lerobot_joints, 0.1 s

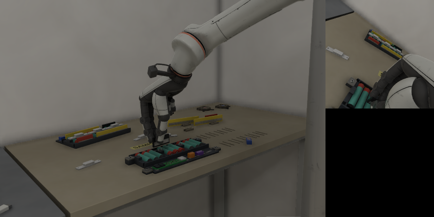R joints -55 -3 119 -27 33 20, 381 440 876, 1 1 -100, 76 65 1, 2, tips 21 54 177, 34 76 178, 9 78 178, -15 61 80, -31 60 72. Torso joints 334. Base. Camera -518 355 1149, 98 7 -21, 7 -100 -3
{"j1.pos": -55.2, "j2.pos": -3.2, "j3.pos": 119.0, "j4.pos": -27.0, "j5.pos": 33.1, "j6.pos": 19.6, "grip.pos": 1, "thumb_x.pos": 21.5, "thumb_y.pos": 53.8, "thumb_z.pos": 176.6, "index_x.pos": 34.4, "index_y.pos": 75.7, "index_z.pos": 177.9, "middle_x.pos": 9.2, "middle_y.pos": 78.2, "middle_z.pos": 177.9, "ring_x.pos": -14.7, "ring_y.pos": 61.1, "ring_z.pos": 79.5, "little_x.pos": -31.4, "little_y.pos": 59.8, "little_z.pos": 72.2, "t1.pos": 333.9, "forward.pos": 0.0, "left.pos": 0.0, "turn_left.pos": 0.0}

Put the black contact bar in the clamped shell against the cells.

{"j1.pos": -59.5, "j2.pos": -4.5, "j3.pos": 121.1, "j4.pos": -31.1, "j5.pos": 34.3, "j6.pos": 26.1, "grip.pos": 0, "thumb_x.pos": 22.3, "thumb_y.pos": 62.2, "thumb_z.pos": 174.2, "index_x.pos": 33.2, "index_y.pos": 71.6, "index_z.pos": 176.5, "middle_x.pos": 8.8, "middle_y.pos": 74.5, "middle_z.pos": 176.6, "ring_x.pos": -15.1, "ring_y.pos": 61.6, "ring_z.pos": 79.2, "little_x.pos": -30.7, "little_y.pos": 59.7, "little_z.pos": 72.2, "t1.pos": 333.9, "forward.pos": 0.2, "left.pos": -0.1, "turn_left.pos": 0.0}
